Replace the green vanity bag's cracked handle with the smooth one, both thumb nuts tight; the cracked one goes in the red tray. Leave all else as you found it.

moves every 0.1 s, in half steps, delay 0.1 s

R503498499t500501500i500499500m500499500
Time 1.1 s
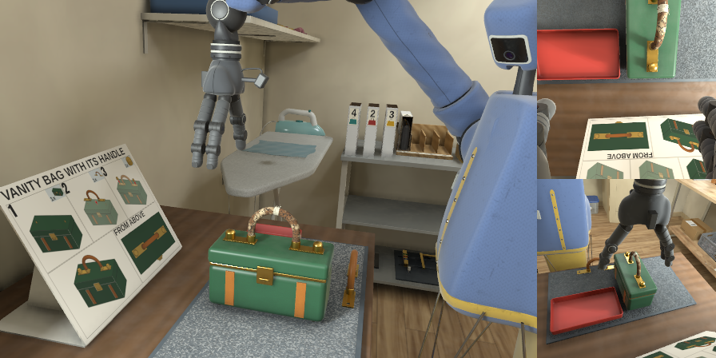C516 R479548474500600501468501405152t500408677i515590678m485590678e558451554

R504498498t500509500i500491500m500491500
R508496496t500512500i500488500m500488500
R508496496t500511499i500489499m500489499
Rt500508499i500490499m500490499
Rt500507500i500489500m500489500
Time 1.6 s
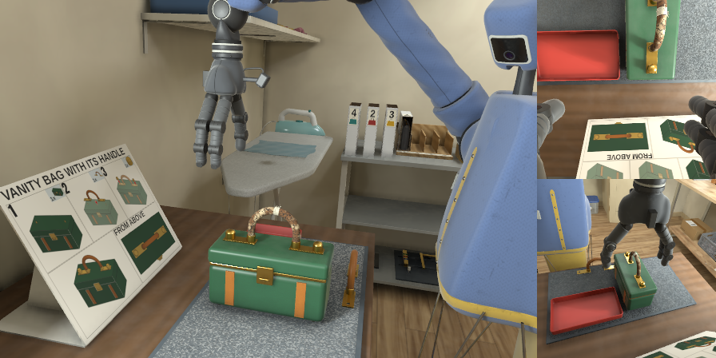C516 R480547473500600501468501405136t500420677i515578678m485578678e559450554

Rt500506500i500488500m500488500
Rt500506500i500488500m500488500
Rt500507500i500488500m500488500
Rt500508500i500488500m500488500
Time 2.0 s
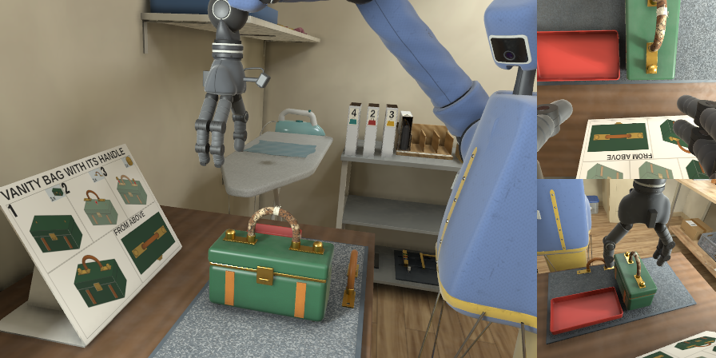C516 R480547473500600500468501405114t500428677i515564678m485564678e558450554

R504496498t500508500i500488500m500488500
Rt500509500i500488500m500488500
Rt500509500i500488500m500488500
Rt500510500i500488500m500488500
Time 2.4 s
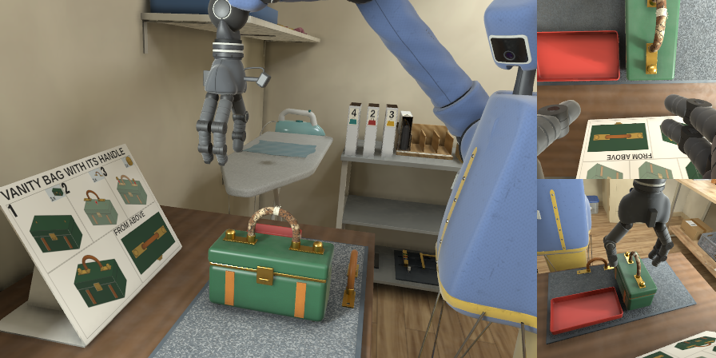C516 R481547473500600500468501405090t500438677i515550678m485550678e559450554

Rt500510500i500488500m500488500
Rt500510500i500488500m500488500
Rt500512500i500488500m500488500
Rt500512500i500488500m500488500 B500500508
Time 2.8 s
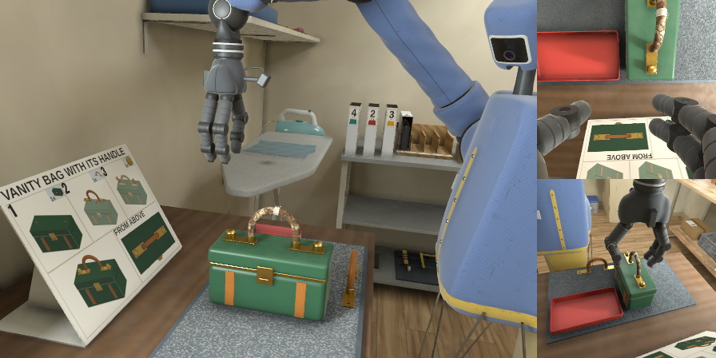C516 R481547473500600500468501405063t500450677i515536678m485536678e559450554

Rt500512500i500495500m500495500 B500500525
Rt500512500i500496500m500496500 B500500541
Rt500512500i500498500m500498500 B500500551
Rt500502499i500497499m500497499 B500500551
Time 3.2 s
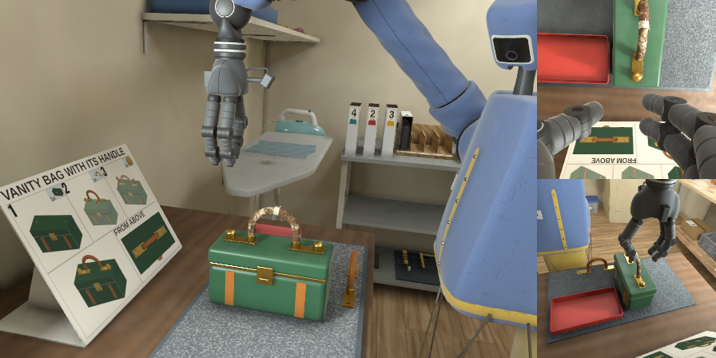C516 R483547461500600500474500403039t500465677i515526678m485526678e555450547

Rt500509497i500491498m500491498 B500500544
Rt500502500i500499500m500499500 B500500528
Rt500512497i500494498m500494498
Rt500498501i500504501m500504501
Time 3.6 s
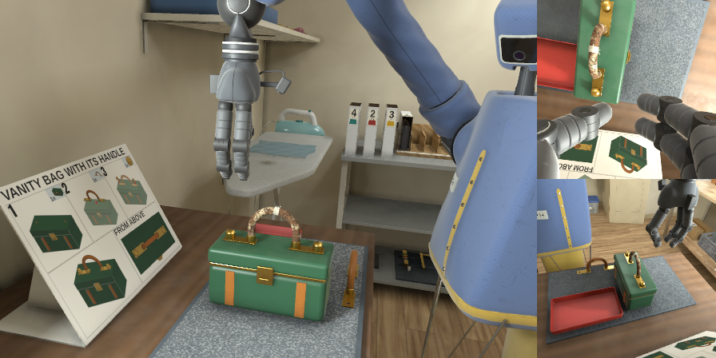C516 R488547439500600501487501401024t500474675i515520677m485520677e549450534

Rt500500501
Rt500497502
hold
hold
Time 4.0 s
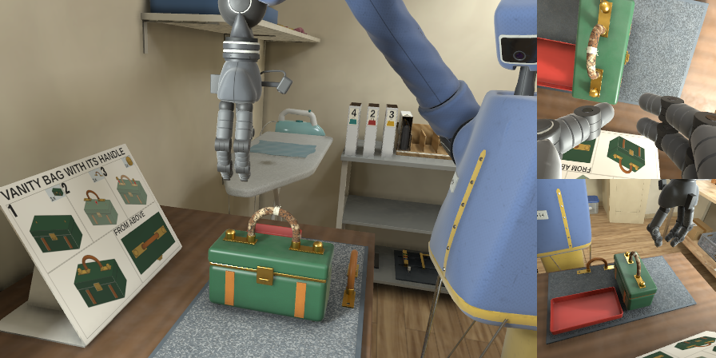C516 R488547439500600501487501401027t500474676i515524678m485524678e549450533

R523498503500506500500
R545498509500512500500
R564498513499514501500e513482541
R575500516500514500500e521474541
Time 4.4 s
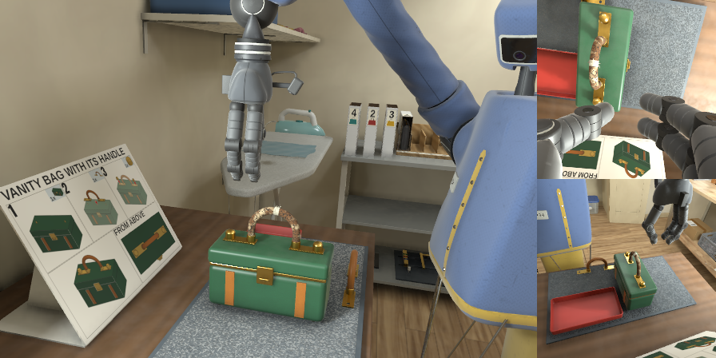C516 R495547440500600500481500402027t500474676i515524678m485524678e548450537

R578500516500514500500e510486541
R571502511499514499500e499498538
R558502510500514497500
R548500509500512497500
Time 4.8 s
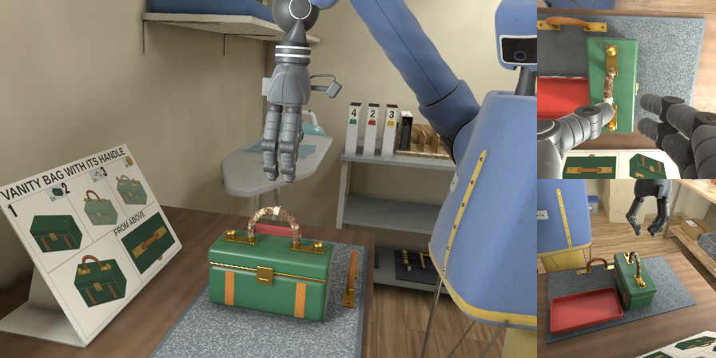C516 R511548444499600500471500404027t500474676i515524678m485524678e552446547

R530498501
R511498500501502499500
hold
hold
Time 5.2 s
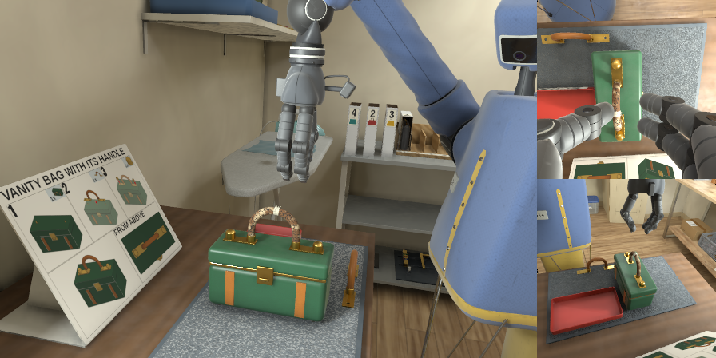C516 R515548445500600500466500406027t500474676i515524678m485524678e551446550

hold
hold
R503500497
hold
hold
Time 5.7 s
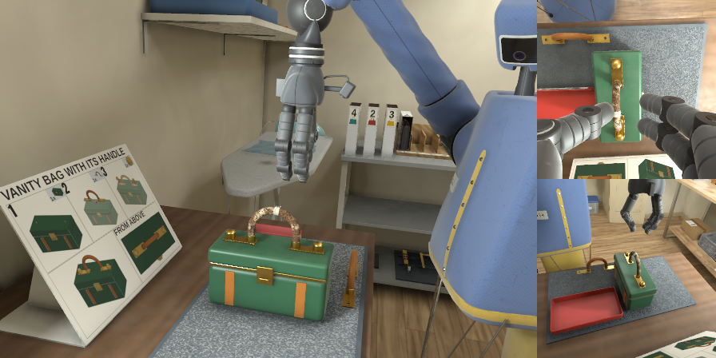C516 R515548445500600500466500406027t500474676i515524678m485524678e551446549

R503498497
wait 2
R516512501500498500500
R530530507500496500500
R540546511500494500500
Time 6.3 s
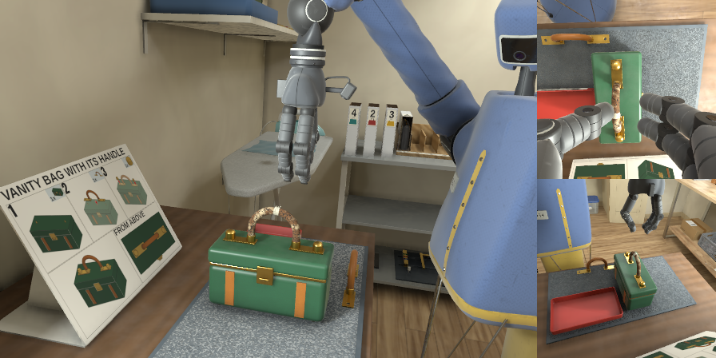C516 R517549444500600500467500406027t500474676i515524678m485524678e551446550

R542556511500494500500e475522523
R537562509500494500500e473526516
R528564506500494500500e470530510
R518560501500494500500e470530504
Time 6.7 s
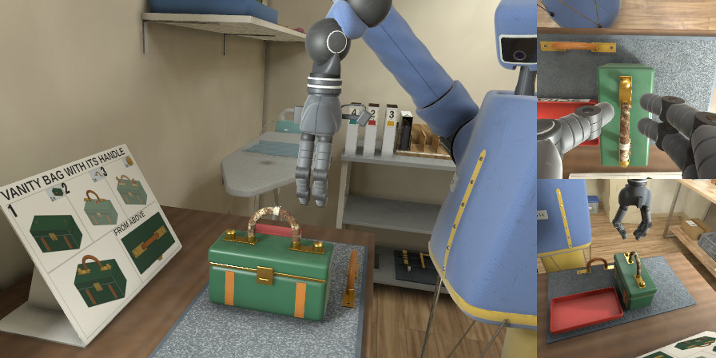C516 R525562447500600500471500404027t500474676i515524678m485524678e546451554

R511552500499494499500e475526500
R506542500e479524499
R503532500
R501516499
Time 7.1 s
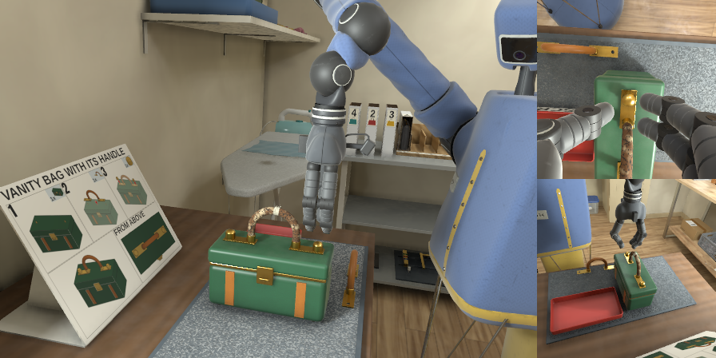C516 R527574448500600500475500403027t500474676i515524678m485524678e541456554

R501504499
hold
hold
R500512494
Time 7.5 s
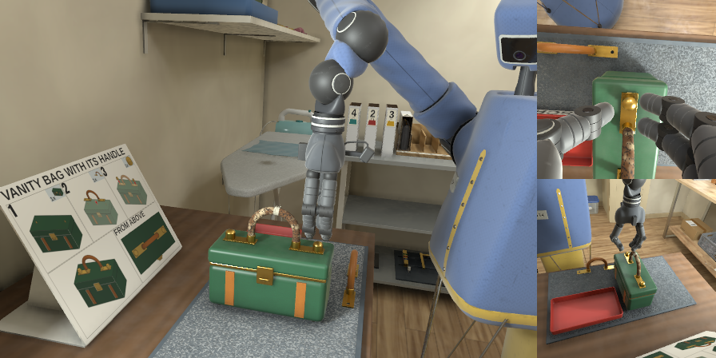C516 R528576448500600500475500403027t500474676i515524678m485524678e539458554

R500526492
R500530494501498501500
R503526497
R503520497
